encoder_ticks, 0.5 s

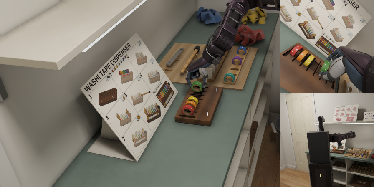R joints 88 48 -108 117 41 -70 100, 509 -149 83, 2 8 -100, 96 -27 0, 24, tips 13 13 104, 13 63 105, 5 38 54, -8 36 48, -19 35 44. Torso joints 663. Base. Camera 488 992 785, 18 -83 -53, -98 -12 -14
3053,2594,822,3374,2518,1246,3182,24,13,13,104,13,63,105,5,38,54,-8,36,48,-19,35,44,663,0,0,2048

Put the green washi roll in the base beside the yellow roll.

3029,2527,806,3309,2499,1261,3204,9,12,21,103,13,56,104,5,38,53,-9,36,47,-18,35,43,660,0,0,2048
